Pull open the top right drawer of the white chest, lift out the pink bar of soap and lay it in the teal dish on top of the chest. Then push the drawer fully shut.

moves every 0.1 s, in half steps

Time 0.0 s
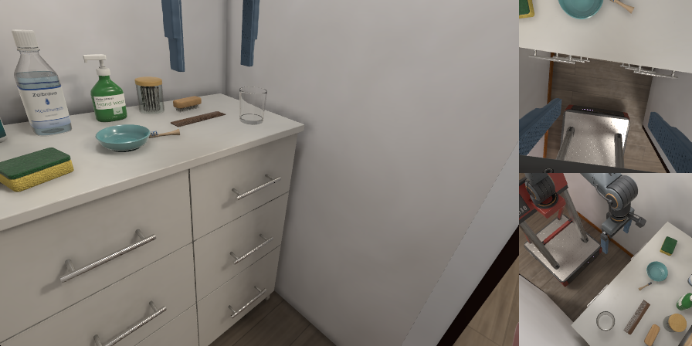C530 R483521373500600501571500570128e556436296

hold
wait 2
Re500492500
Re498486502
R500502500e498484502
Re498484502
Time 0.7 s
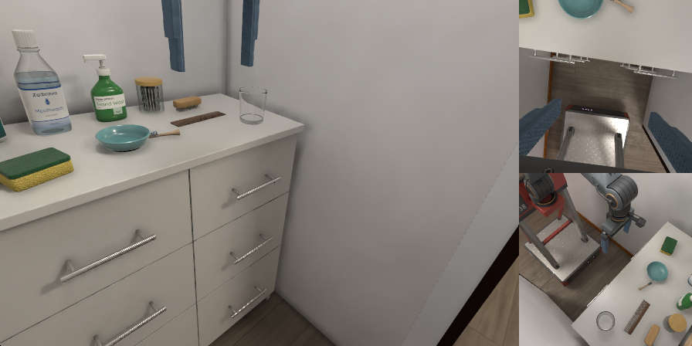C530 R483521373500600501571500570128e556434296

Re498480502
Re496476504
Re496472504
Re496470504
Re496470504
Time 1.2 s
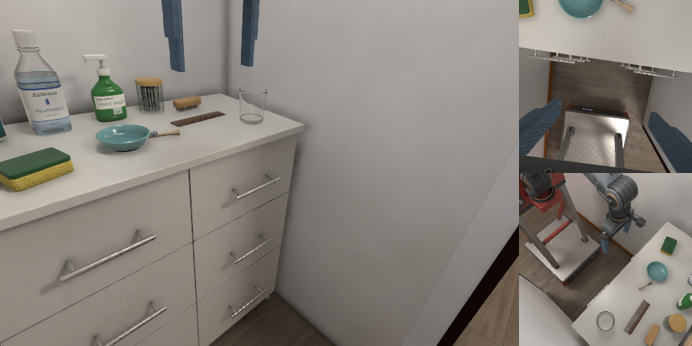C530 R483521373500600501571500570128e555427297

Re494470505
Re495468507
Re495466507
Re493468507
Re495468507
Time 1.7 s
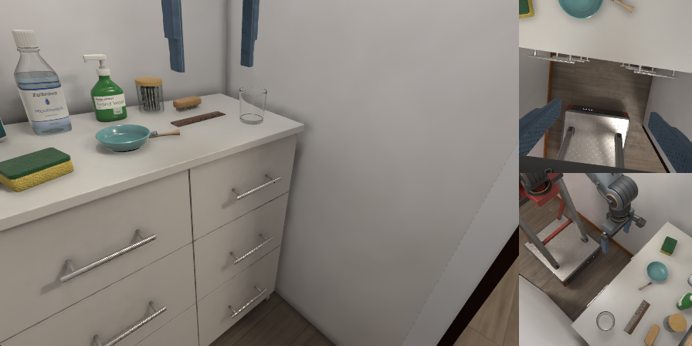C530 R483521373500600500571500570128e553419299

Re493468507
Re493468507
Re493470507
Re493470507
Re493470507
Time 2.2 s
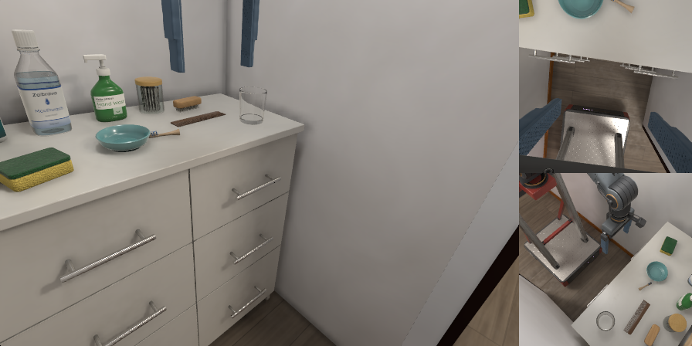C530 R483521373500600500571500570128e551411301

Re493470509
Re493472509
R500498500e493472509
Re493472509
Re493474507
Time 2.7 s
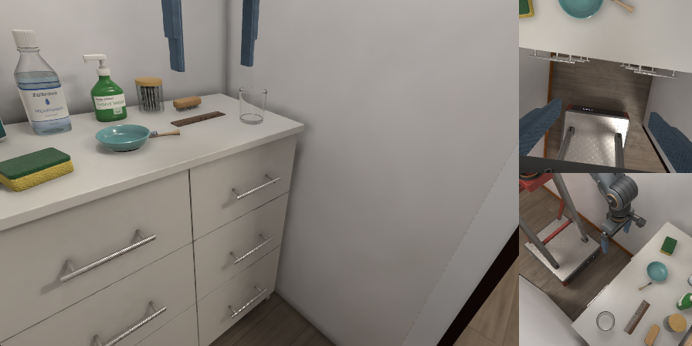C530 R483521373500600500571500570128e549403303

Re495480507
Re494484505
R500498500e496486504
Re498488502
hold
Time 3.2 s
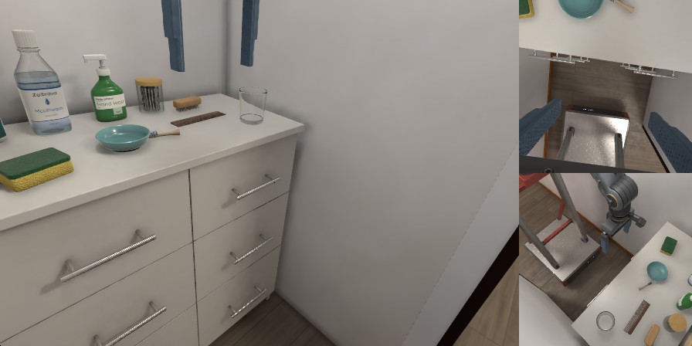C530 R483521373500600501571500570128e548399305

Re500494500
hold
hold
hold
hold
R502500500500498500460
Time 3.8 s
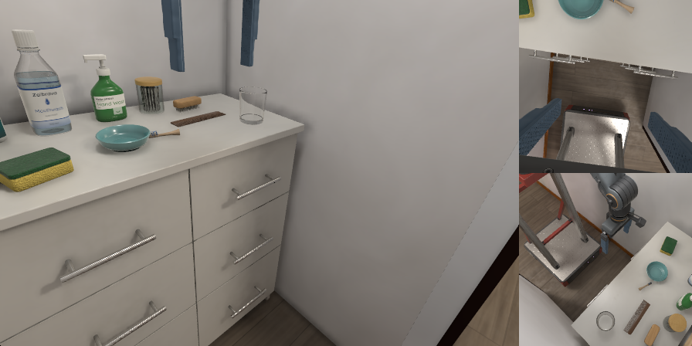C530 R483521373499600501571500571128e547399305

R508508503504492500460
R515518511510484501460
R520528516516476500500
R524532520518470500460
R526536519520468500460
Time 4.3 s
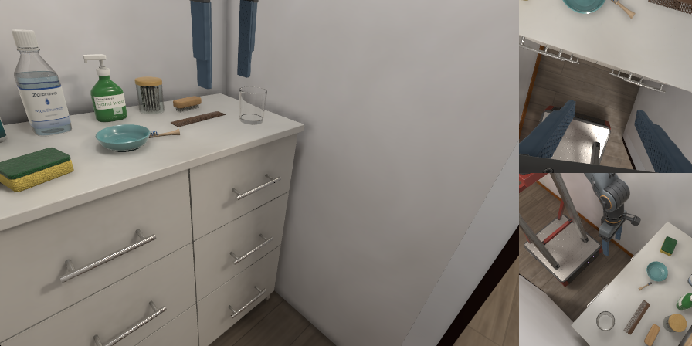C530 R488527376498599512556491583088e549397304

R528536521520468500460
R528536519518466500460
R526536519518466498477
R526538519516466498500
R526540519516466500500
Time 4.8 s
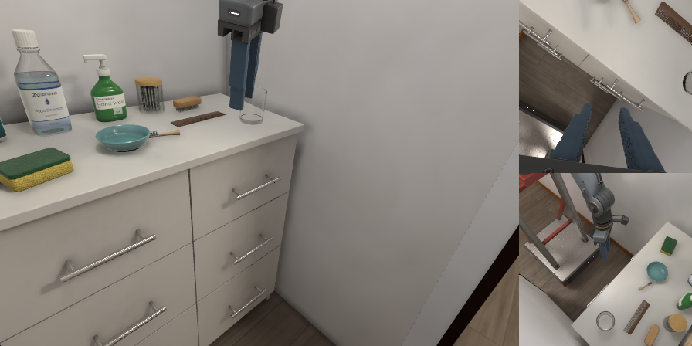C530 R495538381493596526528477593040e551397304

R526542519516466500500
R524542520514466501500
R524546522512466501500
R526550523514464503500
R522554524514464503500
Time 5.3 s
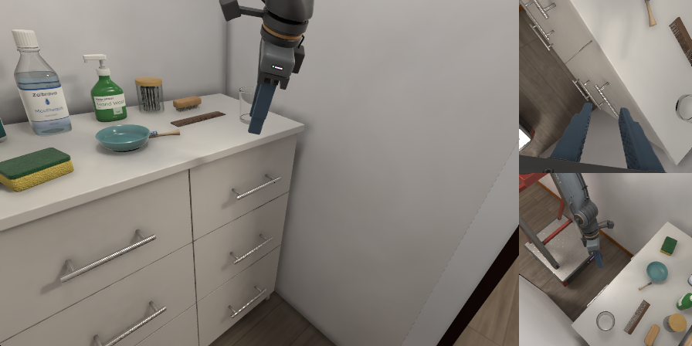C530 R502550387482592534497464593040e552399310

R525556526514466501500
R523562530514466503500
R521566530516466502500
R522570534518466502500
R522576538520468500500
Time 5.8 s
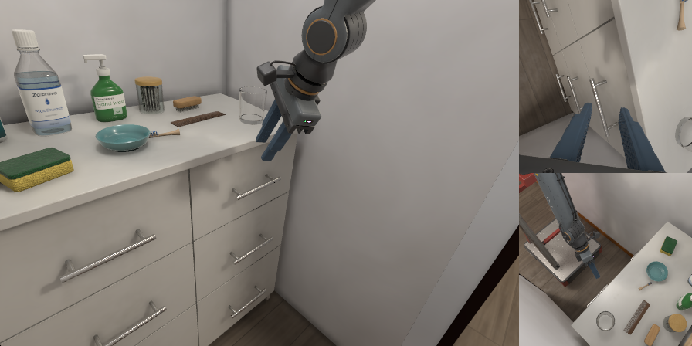C530 R507566394470587539472453583040e553410325

R518580538522470498500
R514584539524472496500
R512584541526474495500
R512578539525478493500
R509562529521484494500
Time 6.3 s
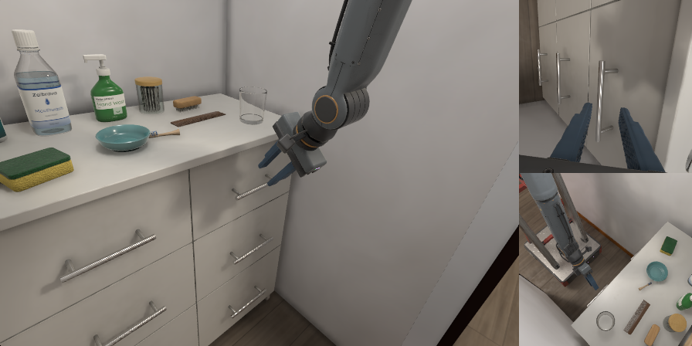C530 R511590405462578549449438560040e551431342

R506540520516488494500
R503520510510494497500
hold
hold
hold
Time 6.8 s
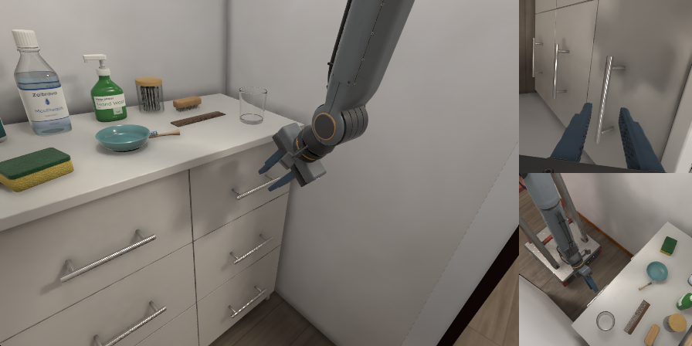C530 R512594407462576552446436554040e550437345

R493516511500500500493
R486534521
R481546528
R479546526
R480540524
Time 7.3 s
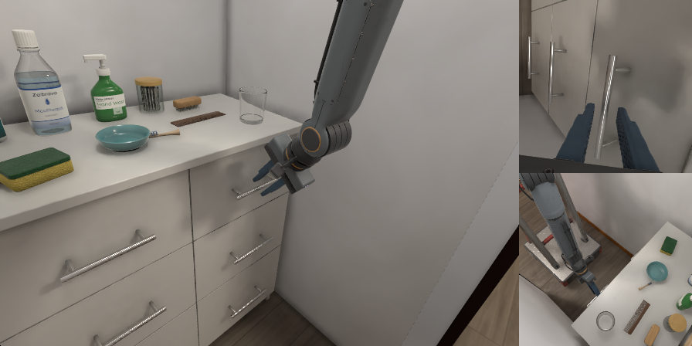C530 R508604413462576552446436554033e548446348

R486530520
R493516513
hold
R498500500
hold
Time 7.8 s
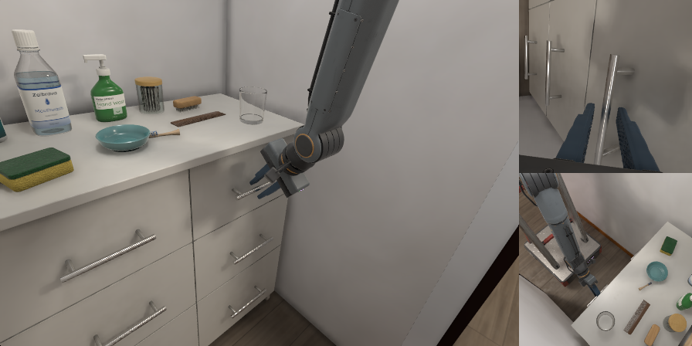C530 R506607415462576552446436554033e547451350

R500500500500500500467
hold
hold
hold
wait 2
R502498498
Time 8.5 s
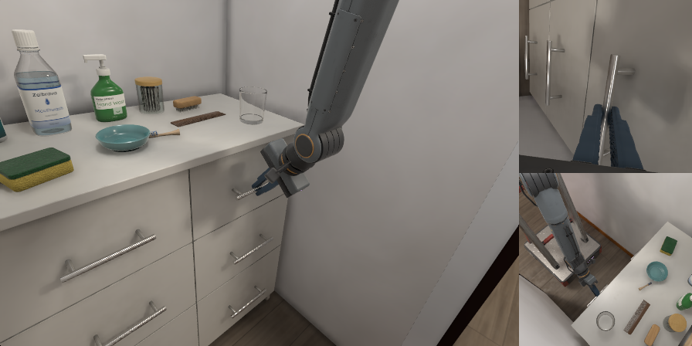C530 R506607415462576552446436554012e547451350

R511498489
R524498476
R546498453
R564498435
R577498422
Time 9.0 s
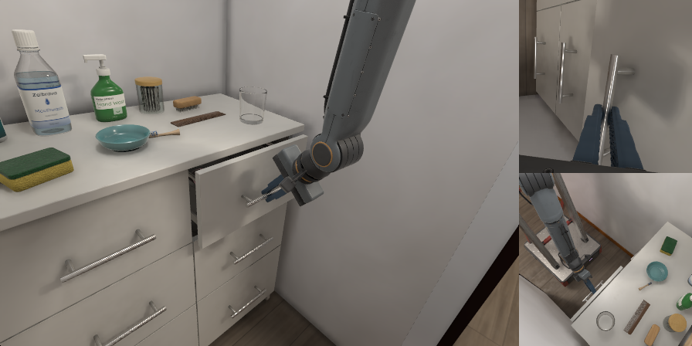C530 R515607406461575553447435554012e550449350

R577498422
R580498420
R579498422
R580498420
R580498420
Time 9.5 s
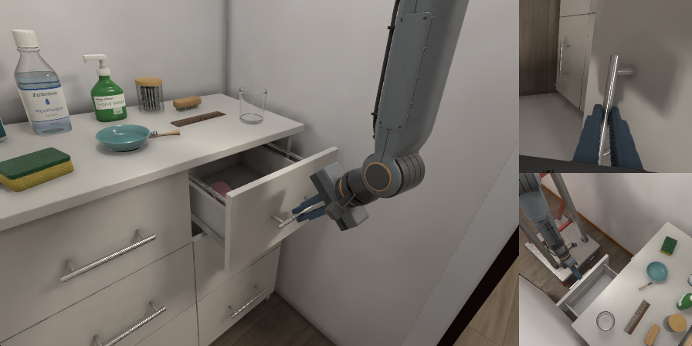C530 R534607387461575553446435554012e559447353

R580498420
R580498420
R580498420
R577498424
R568498433
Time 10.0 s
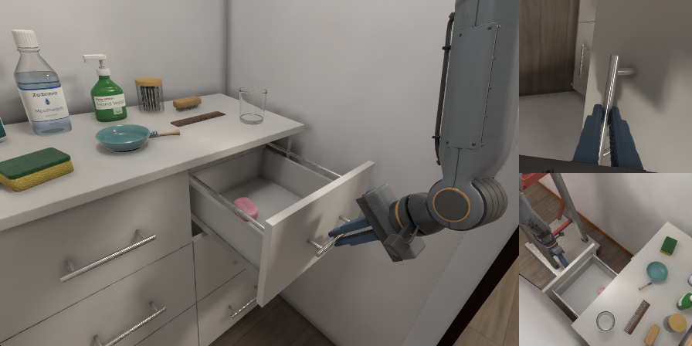C530 R551607370461575553446435554012e574451358

R558498442
R544498455
R533498467
R520498480
R513498489
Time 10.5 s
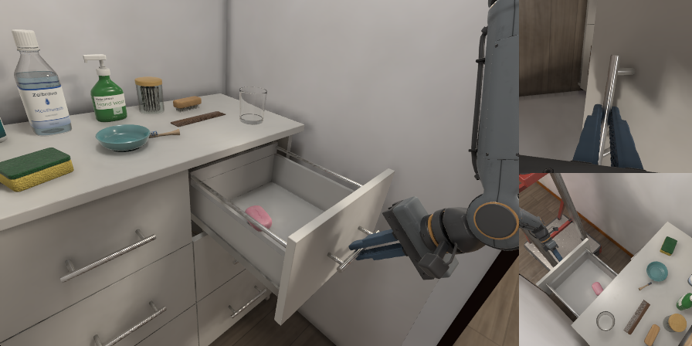C530 R560607361461576553446435554012e585454361

hold
hold
R507498493498500498524
hold
hold
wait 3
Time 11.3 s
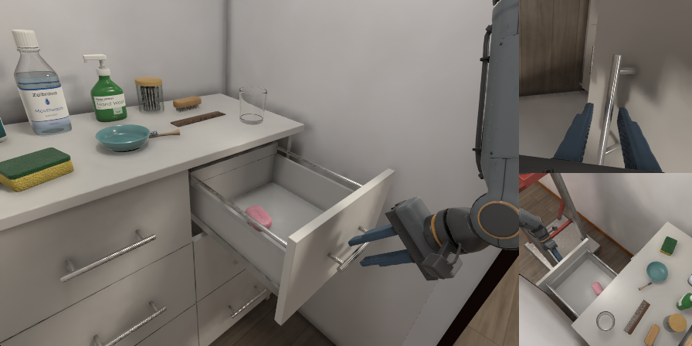C530 R561607360462576552446436554036e586454360

R505490493496498498500
R514470480491496495500
R516454474485492489500
R512446479477486486500
R511442487474482482500
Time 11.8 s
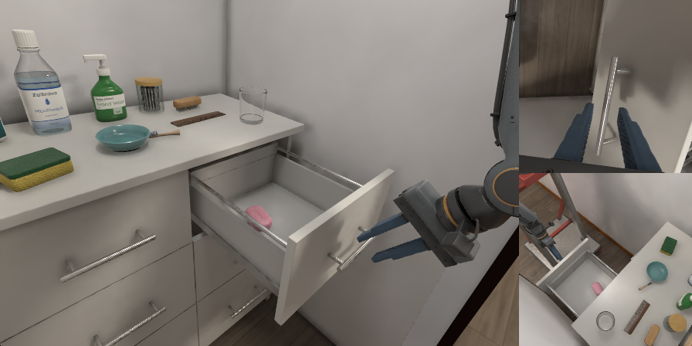C530 R564598356464584541439445557036e588436354

R509440491476482478500
R506434497479482474500
R504426504485482469500
R501418514491486469500
R490410525497490468500
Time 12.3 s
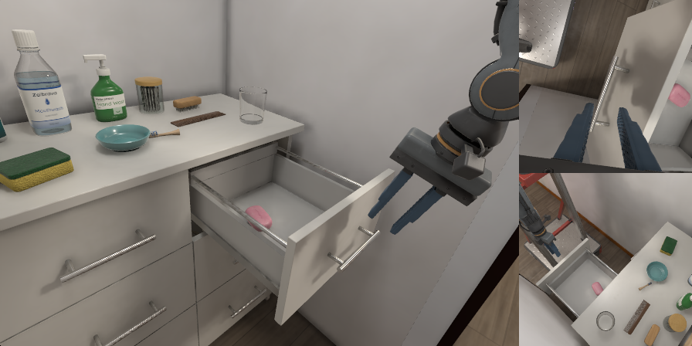C530 R565582355479595523422469554036e580406331

R476422541495498472500
R455458555488508479500
R448488565482516486500
R446496564481516494500
R449496557480514500500
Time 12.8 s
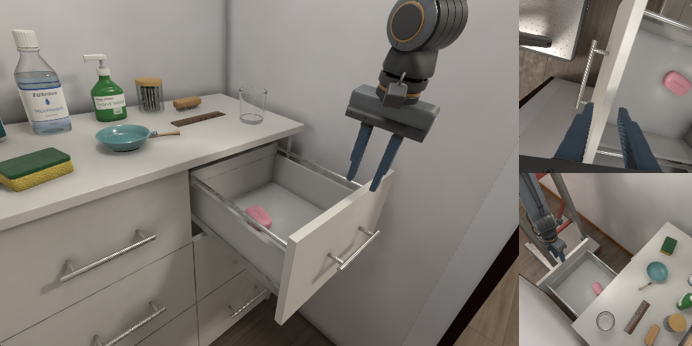C530 R556569369498599514420490559036e569401322

R457492549482510502500
R465488536488506501500
R484490518494502503500
R495496507
hold
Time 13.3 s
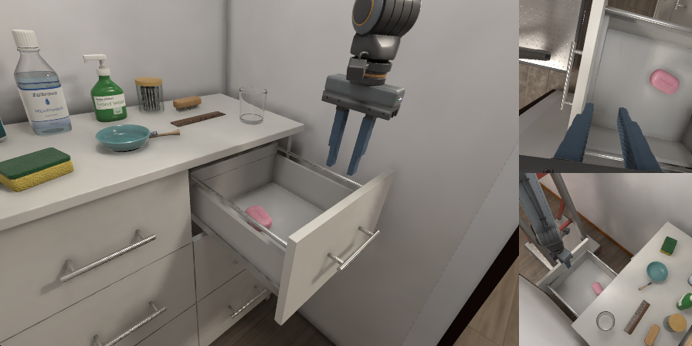C530 R548567378498600502424497565036e567405325

R500500500
R500500502500502500540
R492504503500510500540
R484508506500518500540
R477512510502528500540
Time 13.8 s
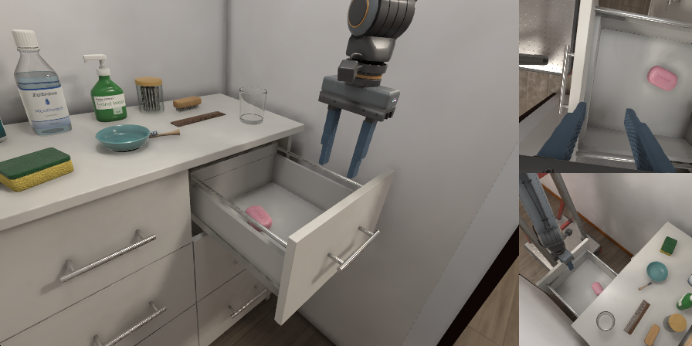C530 R545568379498600503431496572067e566405326

R473514513502534502520
R469516513502536502500
R471516513502536502500
R471514513502538504500
R473514511502538504500
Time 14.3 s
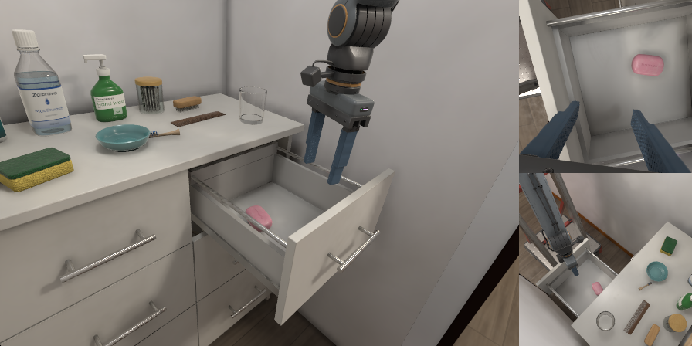C530 R538572382497600505456494590077e561409329

R473514511502536504500
R475514511502536504500
R477512510502538504500
R477514510500536504500
R477514510500538504500
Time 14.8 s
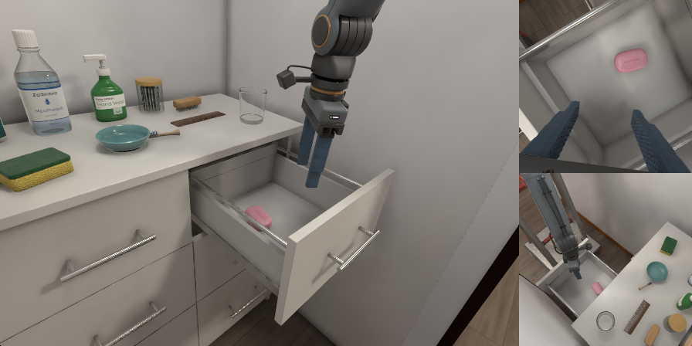C530 R531576385496600508493492599077e557413331

R477512510500538504500
R479512508502536504500
R479514510502536504500
R481512508501538506500
R481512508501538506500
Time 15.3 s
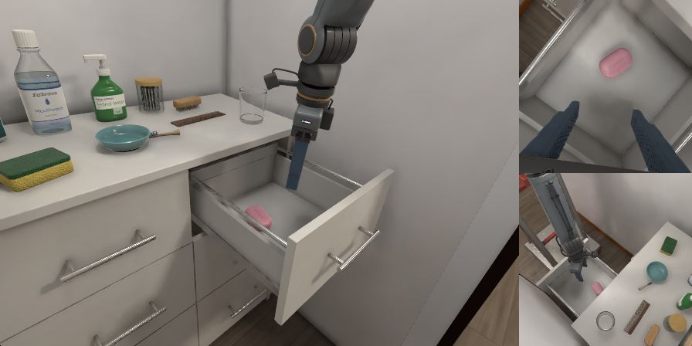C530 R526579388495599510528491596077e554417332

R483512508501536506500
R483512508501536506500
R485512508501536506500
R483512508501536506500
R483512508501538506500
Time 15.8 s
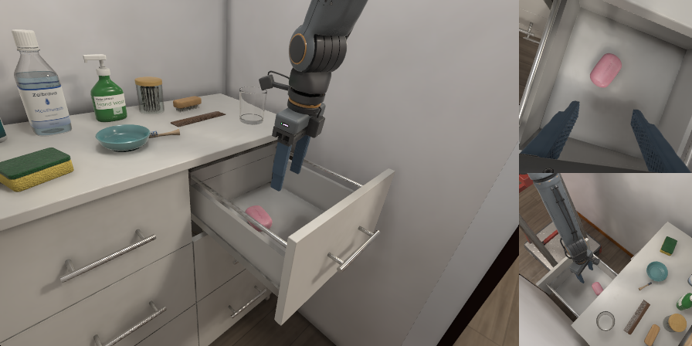C530 R521583390493599513559494581077e551420334

R484512506501538506500
R484512506499536506500
R485512508499536506500
R485512508499536506500
R486510505501534506500
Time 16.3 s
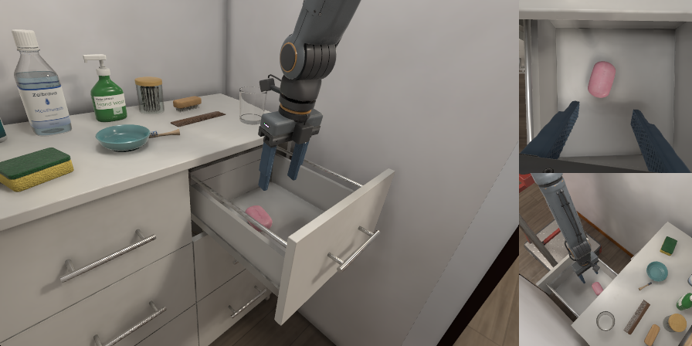C530 R517586392492599514583498556077e548424335

R488508505500528504500
R490506503500518504500
R494502503500508502500
hold
hold
hold
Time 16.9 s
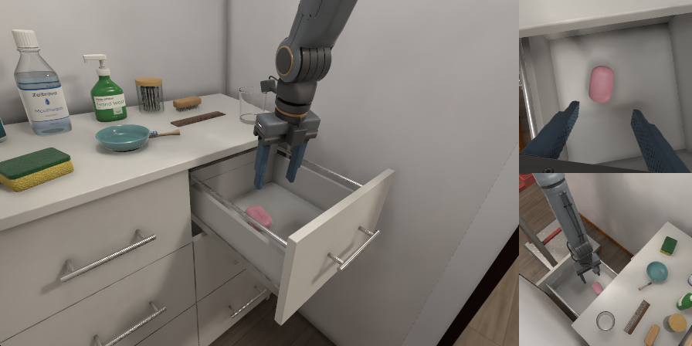C530 R515587392492599515589500546077e547425335

R494522505
R487546511
R482566518
R480576520
R478584522
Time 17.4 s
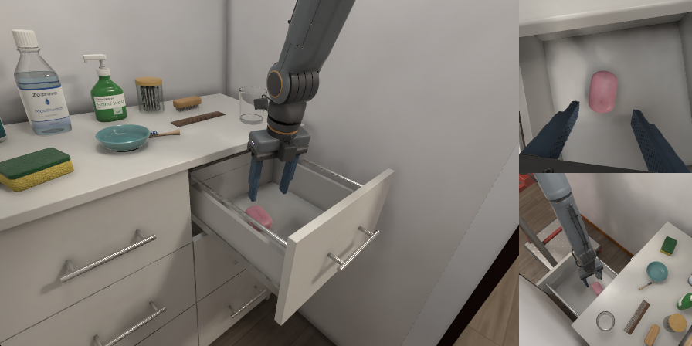C530 R512597395492599515589500546077e543437341

R478580520
R484570518
R489560513
R493548511
R495536507
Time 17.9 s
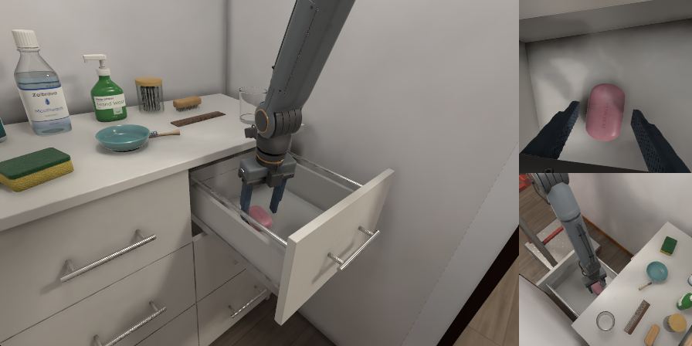C530 R508618400492599515589500546077e539454346

R498518504
hold
hold
hold
R500500500500502500460
R500500500500500500460
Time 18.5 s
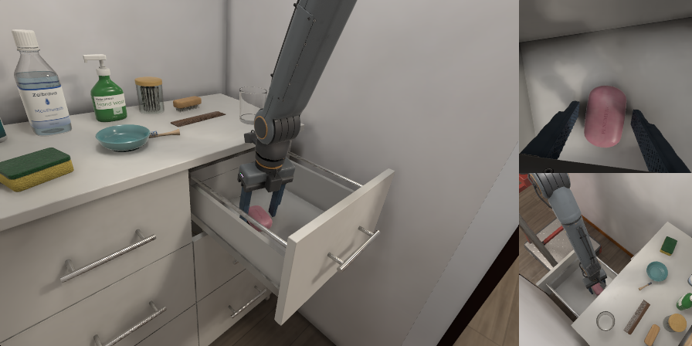C530 R508620400492599515589500546077e538456347

R500500500500500500460
hold
hold
R500500500500500500460
R500500500500500500490
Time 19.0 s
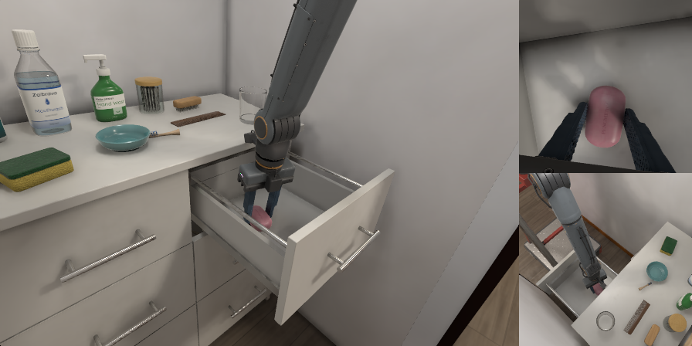C530 R508620400492599515589500546054e538456347

R500500500500500500490
R500496498500500500490
R504474496500500500490
R507446491
R513422485
R518410478
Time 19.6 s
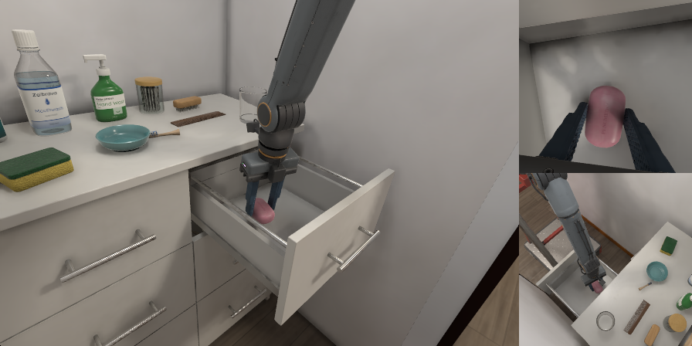C530 R509613399492598516589500546054e540447344

R519400474
R517396472498498498500
R505394471496496498500
R493394471496494498500
R479398470498494498500
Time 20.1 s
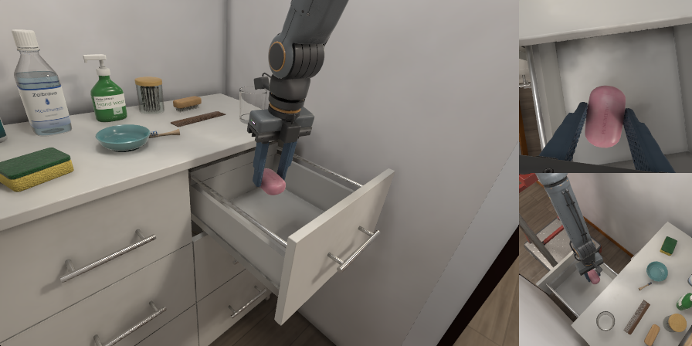C530 R512586392492599514588500548054e546423333

R467402471498492498500
R451408473498490498500
R438412478496488498500
R422426488496486498500
R411438495498486498500
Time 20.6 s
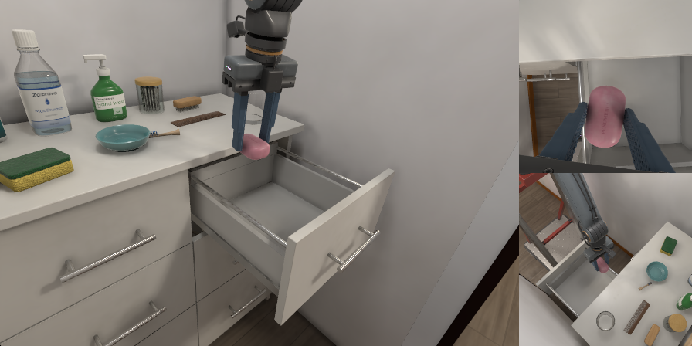C530 R500561385493599512583500555054e545410320

R404456504498488498500
R399470510498488498500
R393480517498488500500
R393486517500488502500
R391488519500490502500
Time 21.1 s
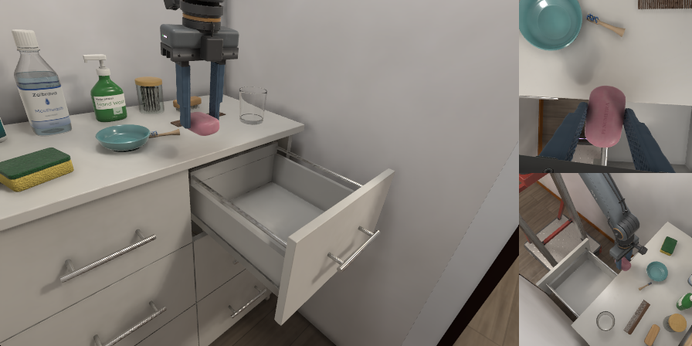C530 R470551388493599509576499565054e534418319

R392490521500490502500
R390496521502490502500
R392502521502492504500
R392508521505492506500
R401510520505492508500
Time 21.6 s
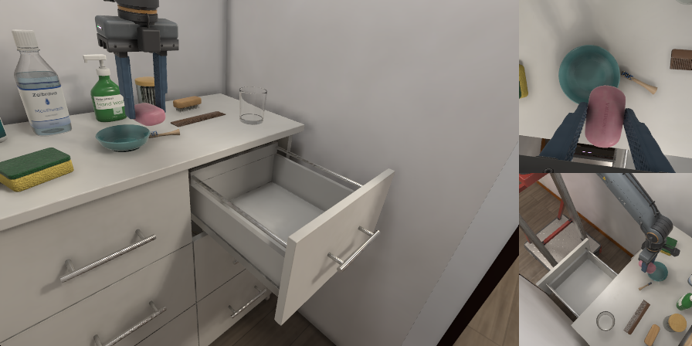C530 R442550393491599509570499571054e520437322

R419510516505494506500
R445508512505496506500
R471504507
hold
hold
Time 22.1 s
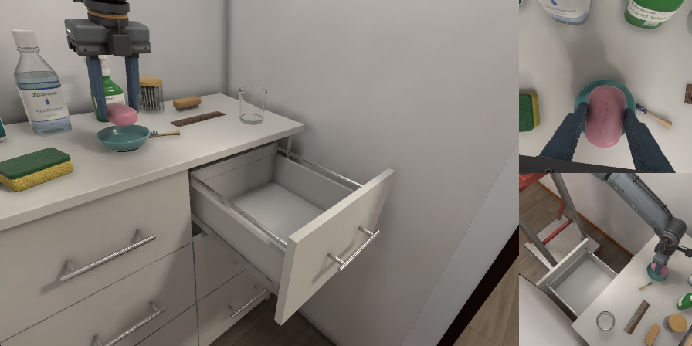C530 R429552396487599512568500574054e514449323

R500500500
R500502500
R500520500
R502540500
R502546500
